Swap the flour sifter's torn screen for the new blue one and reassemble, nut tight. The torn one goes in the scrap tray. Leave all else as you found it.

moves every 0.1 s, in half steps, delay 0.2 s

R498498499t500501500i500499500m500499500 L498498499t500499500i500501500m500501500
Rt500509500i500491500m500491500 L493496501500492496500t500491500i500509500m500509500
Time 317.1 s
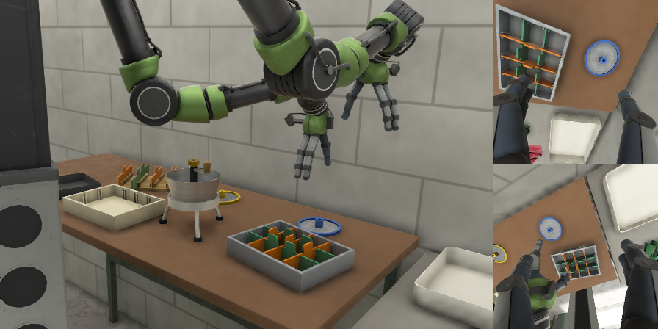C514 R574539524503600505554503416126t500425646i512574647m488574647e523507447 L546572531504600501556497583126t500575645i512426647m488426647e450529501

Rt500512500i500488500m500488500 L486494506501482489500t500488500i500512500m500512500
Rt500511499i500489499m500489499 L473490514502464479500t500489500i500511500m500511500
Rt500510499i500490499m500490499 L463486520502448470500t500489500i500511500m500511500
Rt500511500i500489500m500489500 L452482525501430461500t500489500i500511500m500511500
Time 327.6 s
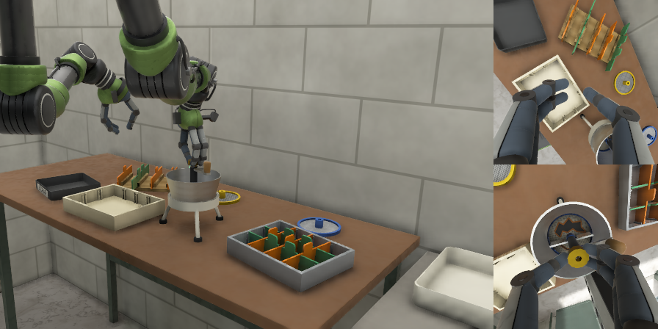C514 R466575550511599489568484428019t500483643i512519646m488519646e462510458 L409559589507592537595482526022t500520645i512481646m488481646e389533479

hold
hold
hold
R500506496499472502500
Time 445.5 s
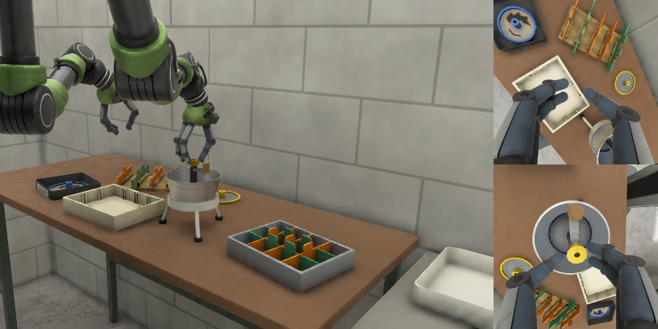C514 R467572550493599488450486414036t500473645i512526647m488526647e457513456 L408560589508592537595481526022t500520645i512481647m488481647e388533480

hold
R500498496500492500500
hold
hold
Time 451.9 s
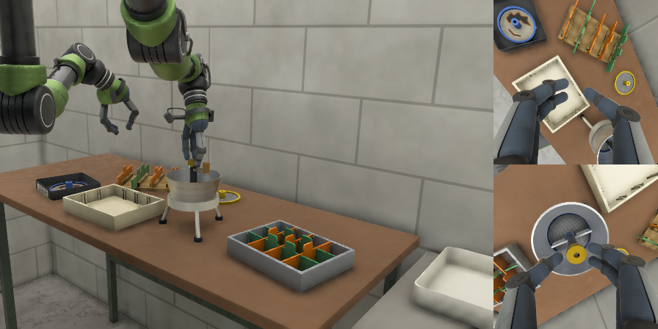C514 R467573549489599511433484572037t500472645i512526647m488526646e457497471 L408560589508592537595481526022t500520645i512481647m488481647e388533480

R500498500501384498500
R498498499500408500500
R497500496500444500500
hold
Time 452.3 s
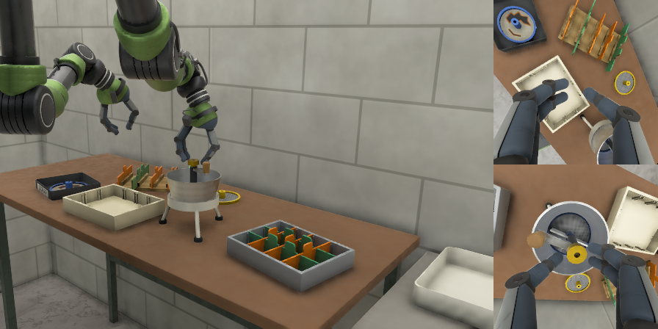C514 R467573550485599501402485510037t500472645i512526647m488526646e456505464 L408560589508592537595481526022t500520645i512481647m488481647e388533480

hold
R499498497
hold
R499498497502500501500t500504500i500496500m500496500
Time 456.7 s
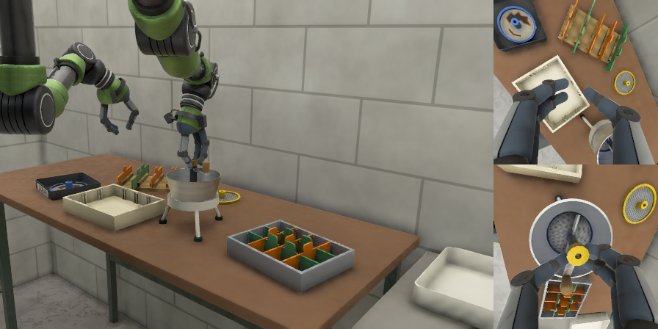C514 R467575548507599513548485587016t500484642i512521646m488513644e462492475 L408560589508592537595481526022t500520645i512481647m488481647e388533480

hold
hold
R497498501i500469485m500484493
R495492502t500520491i500476490m500488495
R495490502t500507498i500491498m500496499
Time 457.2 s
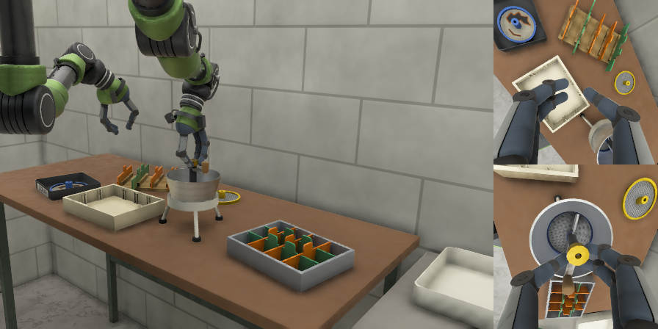C514 R467575549507599513550485586016t500483642i512521646m488513644e462492474 L408560589508592537595481526022t500520645i512481647m488481647e388533480

R496488503t500499500i500501500m500501500
Rt500498500i500502500m500502500
R498490499503494499500t500497499i500503499m500503499
R499492497503460499500t500498500i500503500m500503500
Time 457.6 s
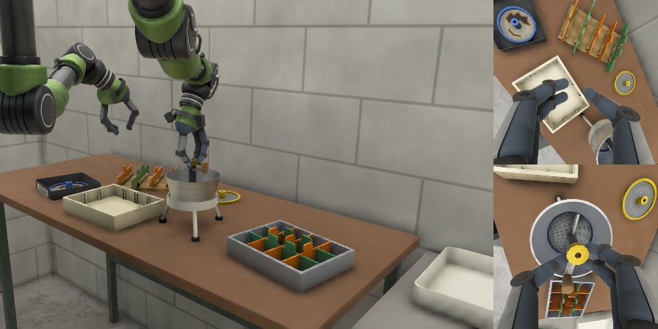C514 R467575549508599513550485585020t500481643i512523647m488514645e462493474 L408560589508592537595481526022t500520645i512481647m488481647e388533480

R499492497502428501500i500503500m500503500
R499494497500434500500t500499500
hold
Rt500501500
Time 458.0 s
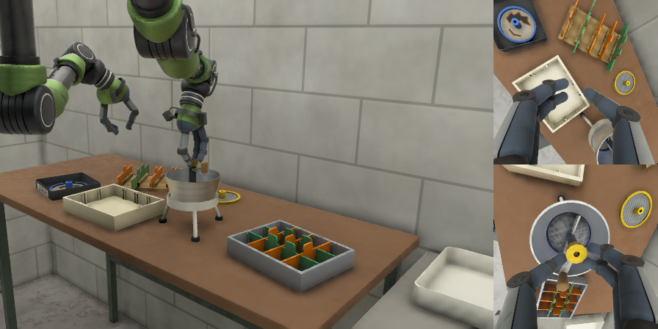C514 R467573549504599515527484595027t500478643i512526647m488518645e461492475 L408560589508592537595481526022t500520645i512481647m488481647e388533480

R501498494500498500500
Rt500501500
hold
Rt500499503i500495500m500500502
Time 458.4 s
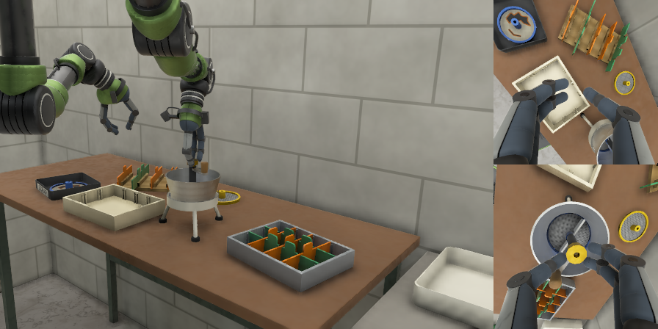C514 R467573549502599515517485597027t500479643i512526647m488519645e461492475 L408560589508592537595481526022t500520645i512481647m488481647e388533480

R496502498t500505503i500489500m500499502
R494504499t500501502i500493500m500498501
R495504497t500501500i500500499m500496500
Rt500512495i500490496m500491497
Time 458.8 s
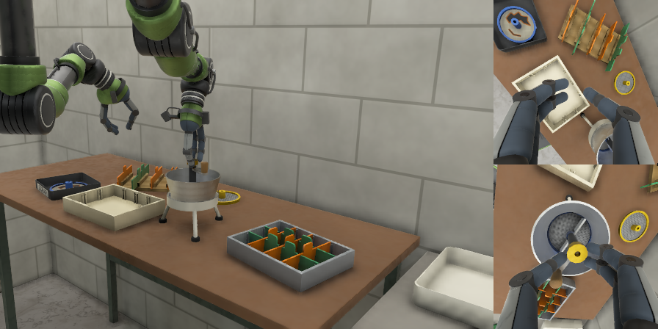C514 R466573549503599515517485597024t500480646i512522647m488518647e461491475 L408560589508592537595481526022t500520645i512481647m488481647e388533480

R498502495t500525488i500480492m500482493
R498502495t500533481i500472488m500475488
R497506496t500527486i500477491m500479491
R497510496502508501500t500524488m500480491
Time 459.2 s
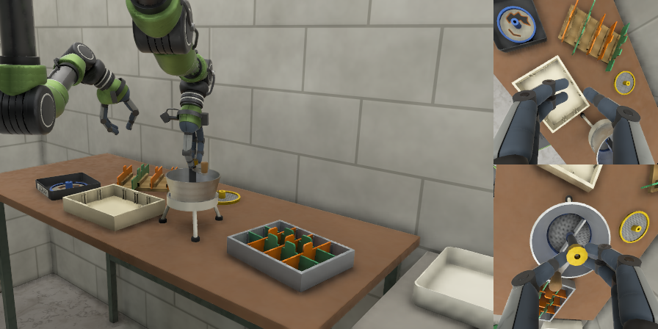C514 R466574549503599515518485597020t500482644i512521646m488517646e460491476 L408560589508592537595481526022t500520645i512481647m488481647e388533480

R496510498502546501500t500527486i500475490m500478490
R496510498500582500500t500530483i500472488m500475488
R495508497500578500500t500530484i500473489
Rt500528485i500472488
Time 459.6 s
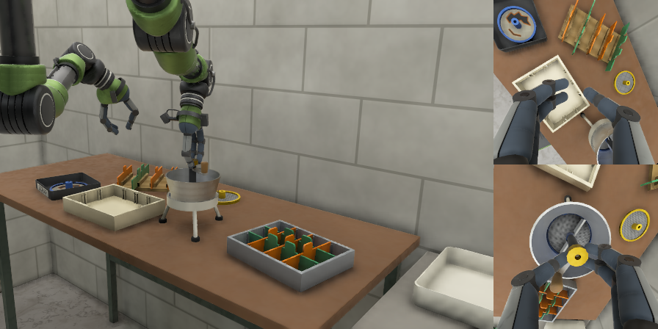C514 R466575549506599515538484591018t500484643i512521646m488516646e461490475 L408560589508592537595481526022t500520645i512481647m488481647e388533480

Rt500526487i500467485m500485493
hold
hold
R502500496t500520491i500474490m500489495
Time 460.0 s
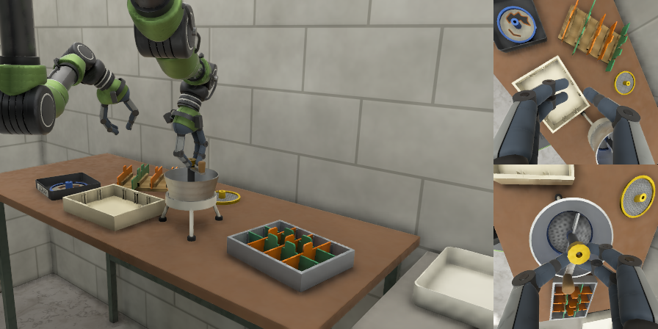C514 R466575550509599513554484582014t500486642i512523647m488510643e462493474 L408560589508592537595481526022t500520645i512481647m488481647e388533480

R502496496t500507498i500491498m500496499
R502494496t500499500i500501500m500501500
R500492496t500498500i500502500m500502500
R500490496t500497500i500502500m500503500
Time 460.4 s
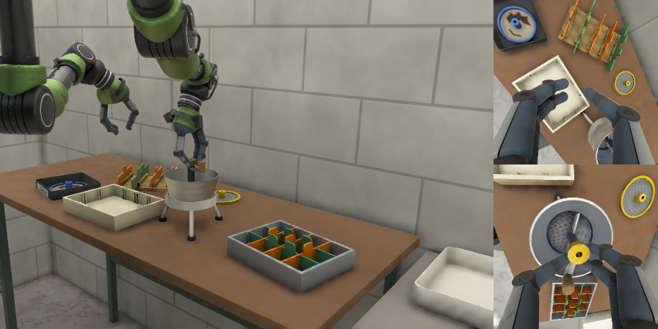C514 R466575550508599513554484582016t500484642i512524647m488511644e462493474 L408560589508592537595481526022t500520645i512481647m488481647e388533480

R499488497500502500500t500497500i500503500m500504500
R499484497504506502500t500489501i500506499m500515501
R500478496507510504500t500489502i500504499m500515502
R501470494512516508500t500492502i500501499
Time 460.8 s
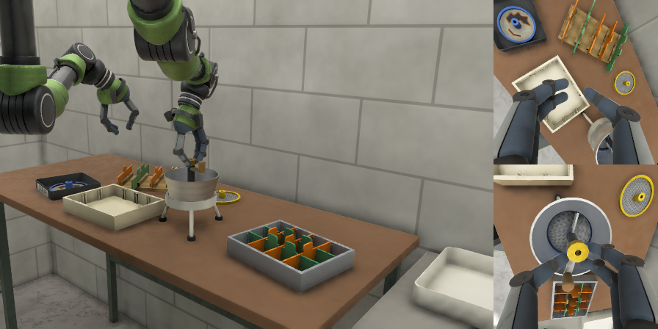C514 R466574550509599513555484582023t500481643i512527648m488515644e462494473 L408560589508592537595481526022t500520645i512481647m488481647e388533480

R501460494517522511500
R503450490521528512500
R504446487524532514500t500499501
R508446475522536515500
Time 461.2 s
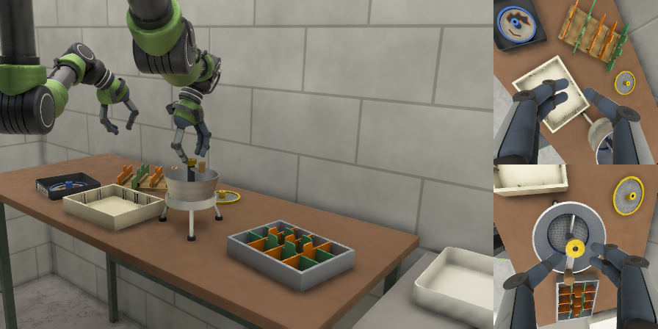C514 R466568550506598520564481574041t500471645i512530646m488528646e463504464 L408560589508592537595481526022t500520645i512481647m488481647e388533480

R513454464517538515500
R519464452513542515500
R525472441511544514500
R527478435509546513500
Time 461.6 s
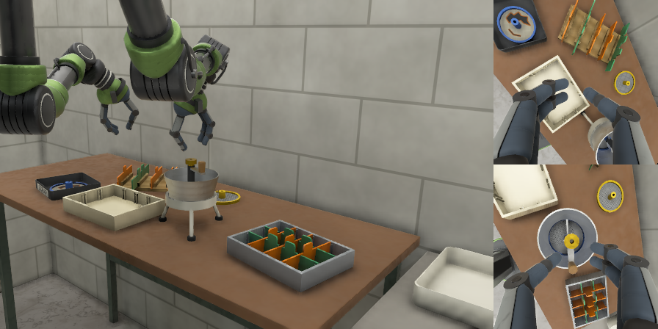C514 R467559546503595531580479556042t500470646i512530646m488528646e464515452 L408560589508592537595481526022t500520645i512481647m488481647e388533480

R529480432507546512500
R529480432506544514500
R529478432506544514500
R529478432506544514500
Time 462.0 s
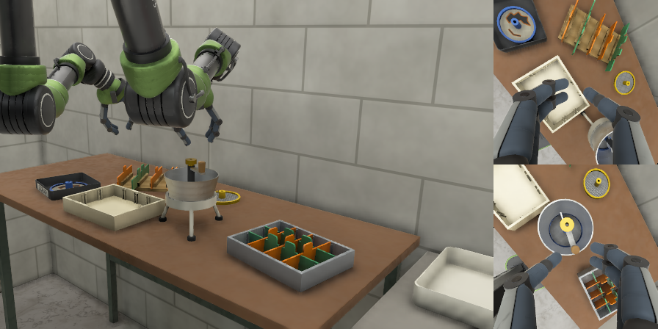C514 R472555535505594535594484530042t500470646i512530646m488528646e465523438 L408560589508592537595481526022t500520645i512481647m488481647e388533480

R529480432507546512500
R529480432505544512500
R527480435505542512500
R524482443505538512500
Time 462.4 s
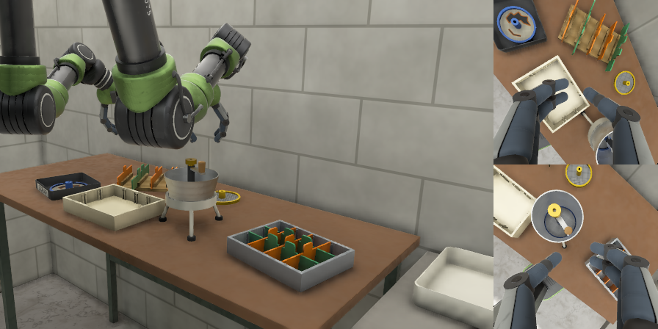C514 R478552524507593537600492503042t500470646i512530646m488528646e464528425 L408560589508592537595481526022t500520645i512481647m488481647e388533480

R519486452505532509500
R514490462504524506500
R511492474503518504500
R506496483
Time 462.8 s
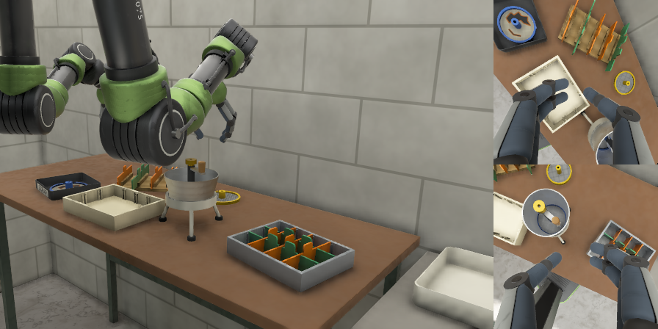C514 R482549514509592538598499480042t500470646i512530646m488528646e462531416 L408560589508592537595481526022t500520645i512481647m488481647e388533480

hold
hold
hold
hold
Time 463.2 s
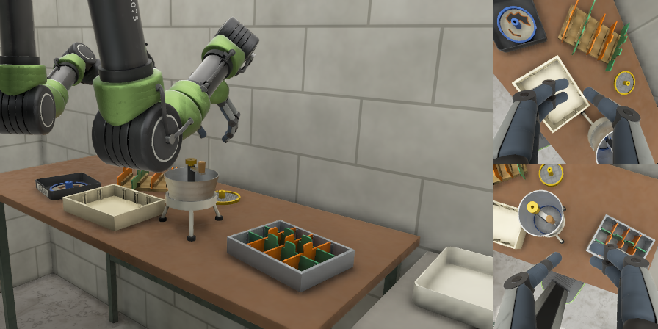C514 R483548512510592539597500475042t500470646i512530646m488528646e461531414 L408560589508592537595481526022t500520645i512481647m488481647e388533480

hold
hold
hold
R499498497
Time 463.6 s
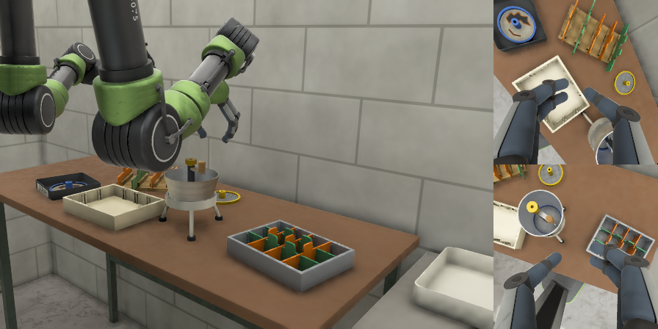C514 R483548512510592539597500475042t500470646i512530646m488528646e461531414 L408560589508592537595481526022t500520645i512481647m488481647e388533480

hold
hold
hold
hold
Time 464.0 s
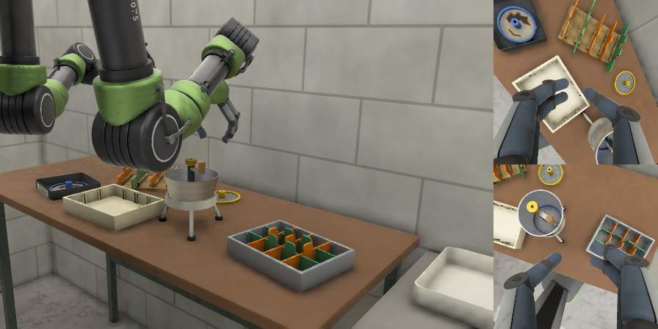C514 R483548512510592539597500475042t500470646i512530646m488528646e461531414 L408560589508592537595481526022t500520645i512481647m488481647e388533480

done
